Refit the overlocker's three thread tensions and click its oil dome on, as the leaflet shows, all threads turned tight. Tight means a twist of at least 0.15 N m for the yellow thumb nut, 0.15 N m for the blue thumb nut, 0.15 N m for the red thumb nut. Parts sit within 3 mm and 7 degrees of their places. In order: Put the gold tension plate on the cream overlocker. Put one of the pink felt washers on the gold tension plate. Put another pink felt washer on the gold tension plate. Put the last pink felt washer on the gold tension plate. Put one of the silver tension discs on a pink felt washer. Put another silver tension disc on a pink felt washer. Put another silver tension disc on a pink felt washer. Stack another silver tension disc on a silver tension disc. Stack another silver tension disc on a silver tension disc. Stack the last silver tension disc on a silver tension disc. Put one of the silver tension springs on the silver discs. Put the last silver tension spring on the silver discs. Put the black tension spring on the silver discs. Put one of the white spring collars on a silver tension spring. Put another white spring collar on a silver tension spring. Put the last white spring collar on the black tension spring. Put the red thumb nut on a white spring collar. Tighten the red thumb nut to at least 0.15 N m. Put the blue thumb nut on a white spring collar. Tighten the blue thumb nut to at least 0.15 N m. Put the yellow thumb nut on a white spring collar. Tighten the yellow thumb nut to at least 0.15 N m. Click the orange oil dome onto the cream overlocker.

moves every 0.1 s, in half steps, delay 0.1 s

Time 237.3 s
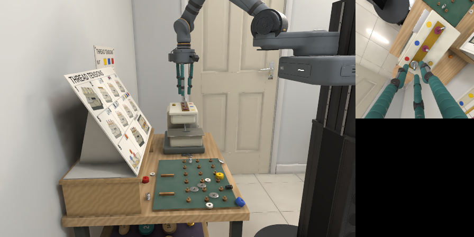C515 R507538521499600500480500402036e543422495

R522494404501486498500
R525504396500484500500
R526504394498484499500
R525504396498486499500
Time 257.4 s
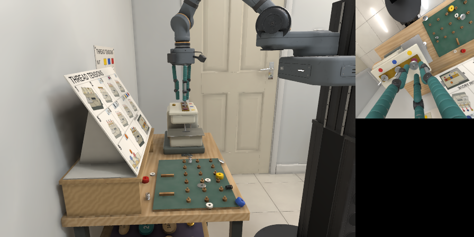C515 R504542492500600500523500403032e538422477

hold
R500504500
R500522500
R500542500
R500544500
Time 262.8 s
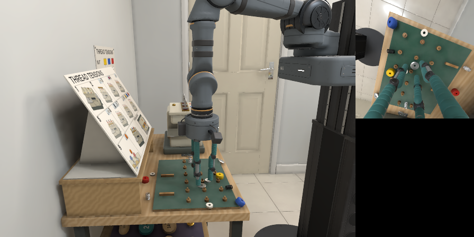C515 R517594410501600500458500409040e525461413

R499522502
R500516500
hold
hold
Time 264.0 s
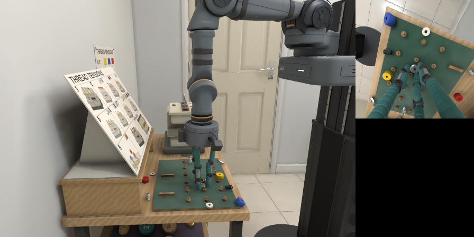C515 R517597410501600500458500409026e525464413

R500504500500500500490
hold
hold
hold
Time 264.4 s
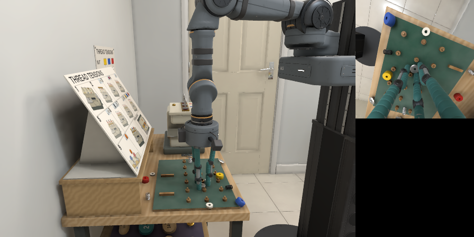C515 R517597410500600500458500409026e525464413

hold
R500488500
R499470502
R499442512e518444512
R501424527500498500500e528430526
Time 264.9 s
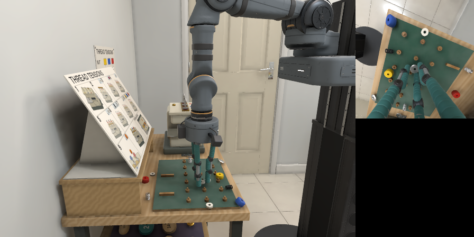C515 R517590411500600500458500409026e527458414

R500418553500492500500
R499424577501486498500
R496430589499484497500
R494430590499484497500
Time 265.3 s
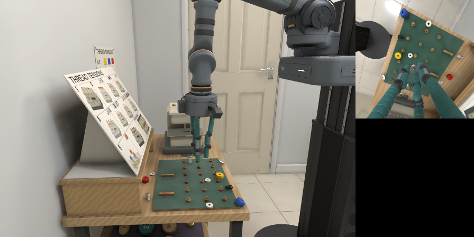C515 R516573426500600500466499406026e531442427

R496430589501484498500
R497428590503484499500
R497430590501486498500
R496430589501486498500
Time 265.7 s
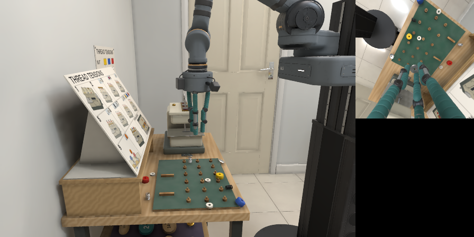C515 R515558445499600500477500403026e536428443

R496430589501484498500
R494432590501484498500
R495440593501484498500
R492448601501484498500
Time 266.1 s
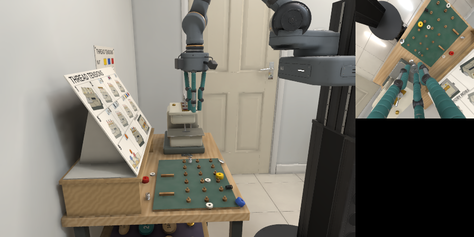C515 R514543464500600500488500401026e544418455

R489462606501484498500
R485474611501486498500
R484486613500486500500
R483492614500486500500
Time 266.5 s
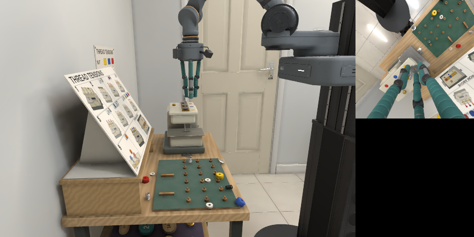C515 R511537487500600500500500400026e545417470

R484496613502486501500
R483496614502486501500
R484496613502486501500
R485496608502486501500
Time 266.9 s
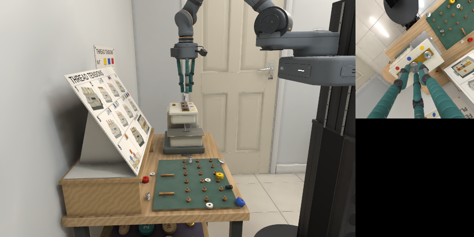C515 R508536511501600500510500401026e543421487

R488500581502490501500
R492506550501494503500
R496510524502496501500
R497510508
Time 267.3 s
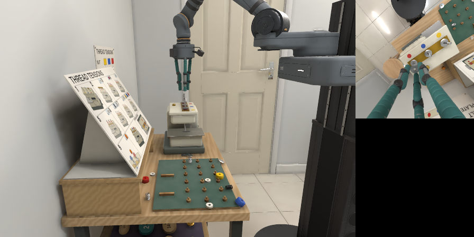C515 R506537524500600500516500401026e542425496

R499508502
R500504500
hold
hold
hold
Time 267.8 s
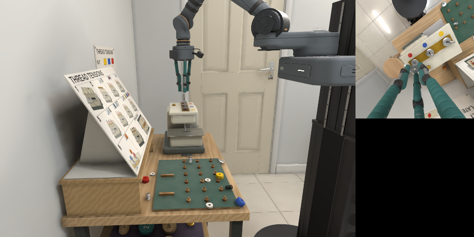C515 R506538524500600500516500401026e542426496

R500506500
R500512500499504502500
R500512500499516502500
R500508500500528500500
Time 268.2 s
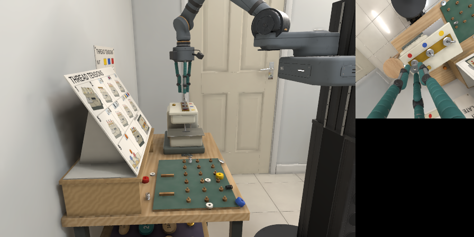C515 R506540524500600500511500401026e541426497

R500504500500532500500
R500504500500534500500
R500506500500532500500
R500510500500530500500
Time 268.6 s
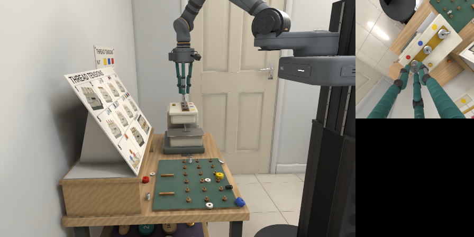C515 R506541524500600500486500401026e541428496

R500524500500518500500
R500540500500506500500
R500540500
R500532500
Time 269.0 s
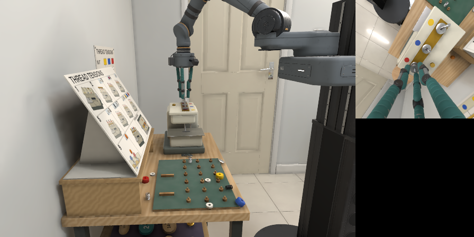C515 R506548524500600500478500402026e538431498

R500516500
hold
hold
hold
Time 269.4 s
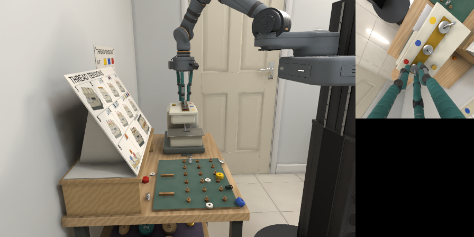C515 R506550524500600500478500402026e538433499

R500500500500500500510
hold
hold
hold
R500494500
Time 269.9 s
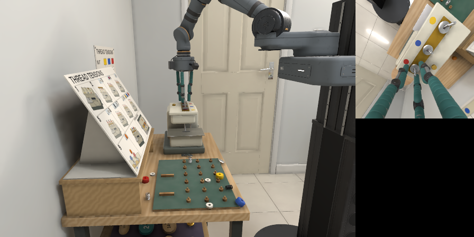C515 R506550524500600500478500402036e538433499

R500464500
R502434497499506502477
R512438475497534508500e536456464
R524462451495564514500e543460447
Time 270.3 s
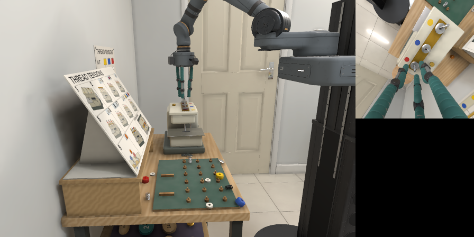C515 R506541524498600500474499403034e543426494

R534486424492578512500
R543498411490578508500
R547504409491576506500
R547504409492572504500
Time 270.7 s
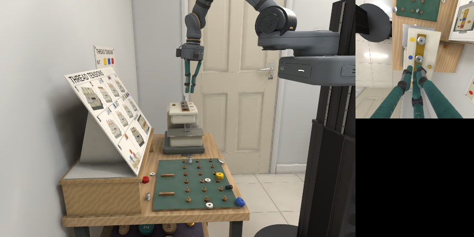C515 R514538507489599498426490433013e551418481

R549506405495570504500
R549508405499566502500
R547514409502560501500
R545524412503556499500
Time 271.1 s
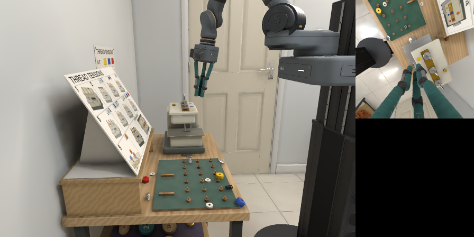C515 R524539487485599503403486478013e558414465

R540542423502548497500
R534556436503540495500
R530572448508536491500e442548468
R530582455514532490500e439572454
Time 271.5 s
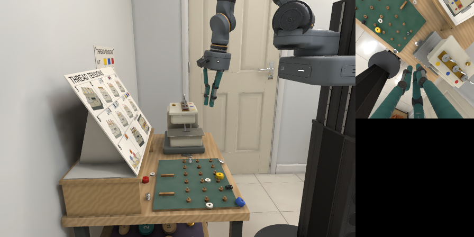C515 R532549472489599510401488512013e550420456

R528590459522522493500
R524590461528514497500
R521590461535504502500
R519588462537492506500
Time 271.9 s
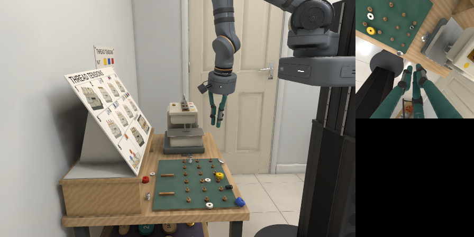C515 R538569463496596528404489525013e539442440

R512574467538480511500
R507554476538474519500
R501538484533468522500
R498532489527462521500
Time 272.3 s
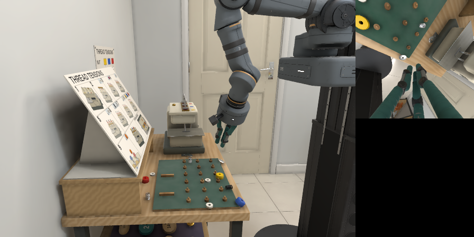C515 R541583457481584552403475505013e542466417

R497526493517472514500
R498520496508488506500
R497512498
Re516500501
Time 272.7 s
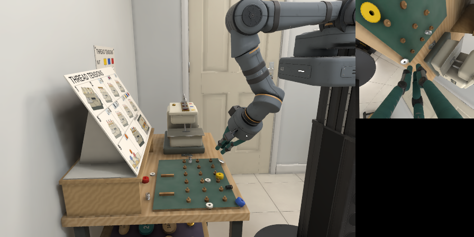C515 R541588456466575556406467487013e546477412

hold
hold
hold
hold
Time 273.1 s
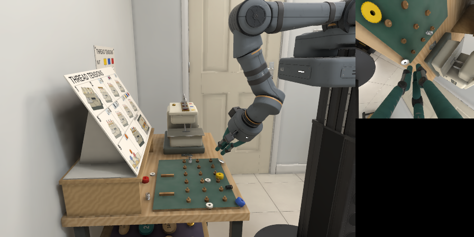C515 R541589456466575556406467487013e548476413

R500502500
hold
hold
R496508502
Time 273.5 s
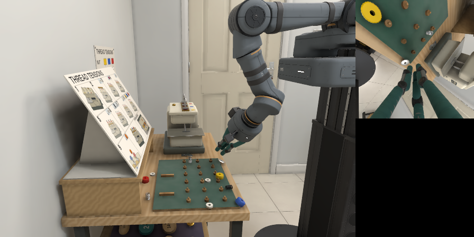C515 R541589456466575556406467487013e548476413

R493518507
R492524509
R493522507499498502500
R495518504
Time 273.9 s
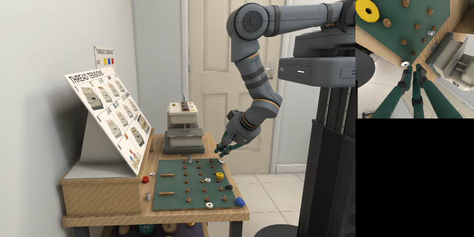C515 R539593457466575556406467487013e546481415

R500514500
R502512497
R502510494
R505508496
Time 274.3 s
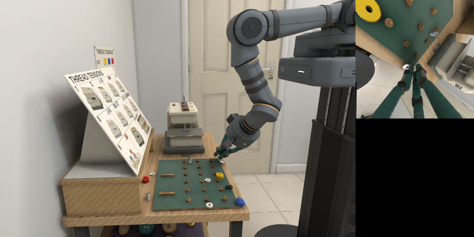C515 R540595457465575556407467486012e547483414

R508508498
R512508503
R513506506
R508506517
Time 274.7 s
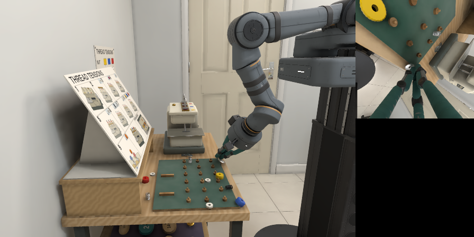C515 R542596457465575556407466486012e548485415

R499502531
R494502542
R489500541
R482500534
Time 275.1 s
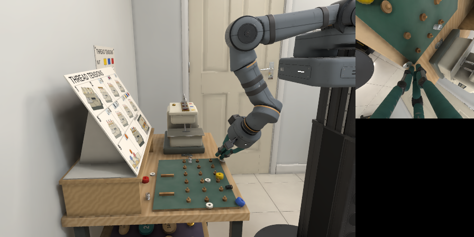C515 R541597463465576555407467487013e546485423

R499502502
hold
hold
hold
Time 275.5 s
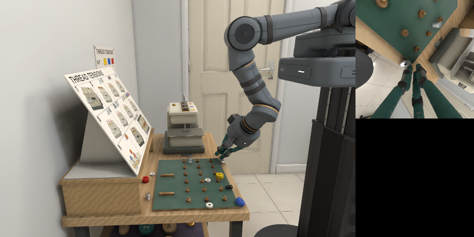C515 R542597463465576555407467486013e546485423

hold
R501488498
R503472495
R512456482
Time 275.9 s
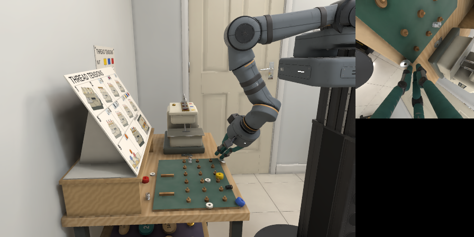C515 R542595462465575555407467486013e546482423

R520454470499498497521
R515470474498480482500
R506488487496464466500
R499500497494454462500
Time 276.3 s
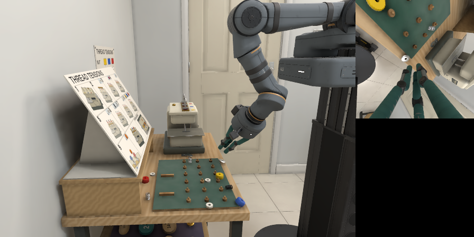C515 R545587457467579551406475477022e545473422

R500502500492450461500
R502502497493446464500
R502502497492442468500e494470583
R498502499493440471500e518466577
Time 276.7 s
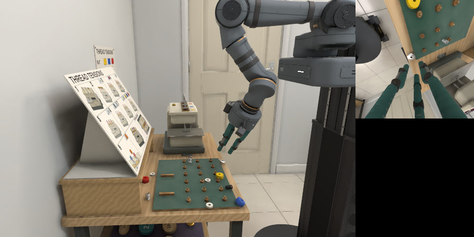C515 R545587457473589536417498444034e540467438

R500502500495436475500e523468569
R500502500496434478500e524474565
R498502499496430481500e527476560
R497502501497428483500e524480557
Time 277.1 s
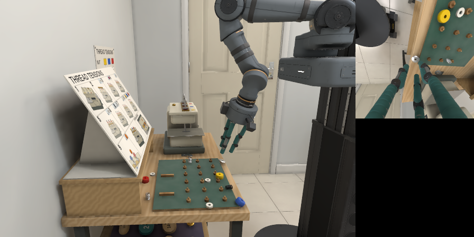C515 R545588457476595521453508412034e545461451

R500502500499424487500
R498500499500422493500e516494559
R499502497501422496500e523496552
R498506499504420501500
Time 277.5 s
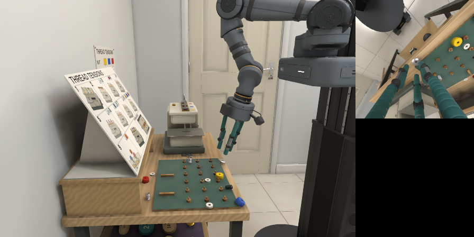C515 R544588457476597507509510401034e549459462

R500510500508426506500
R498512499507454504500
R498512499502482501500
R500510500
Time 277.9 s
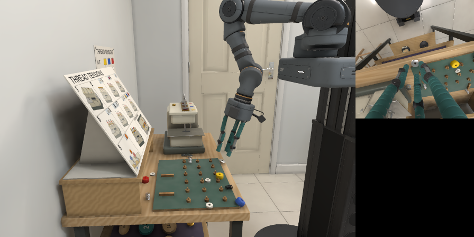C515 R544590456472596500550514415034e551462469

hold
hold
hold
hold
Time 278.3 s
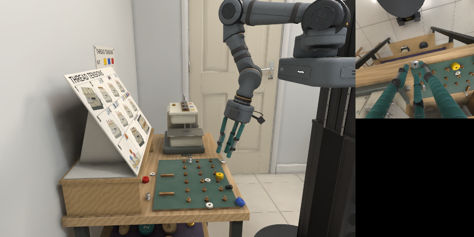C515 R545591457473596499550514415034e551463469

R498510499
R496522499
R496524499
R494522501
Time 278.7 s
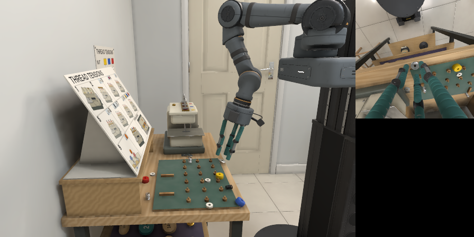C515 R544594456473596499550514415034e550467469

R494518501500498500500
R496516499
R496514499
R497510501
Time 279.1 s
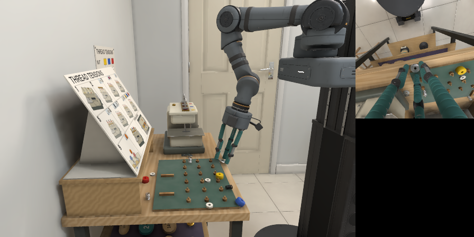C515 R543598456473596499551514415034e549470469

R500506500
hold
hold
R498506499500500500490
R498506499500500500490
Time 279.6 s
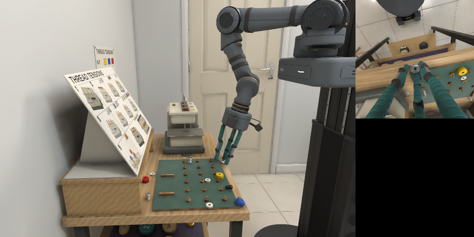C515 R543598456473596499551514415034e549470469

R498506499500500500490
R497506501500500500486
hold
hold
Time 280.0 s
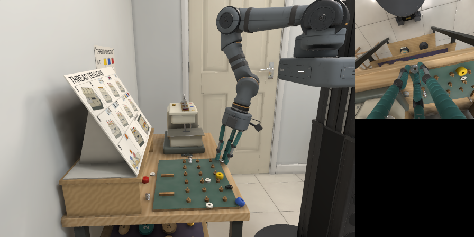C515 R543598456473596499551513415027e549470469

hold
R499504502502500501490
hold
hold
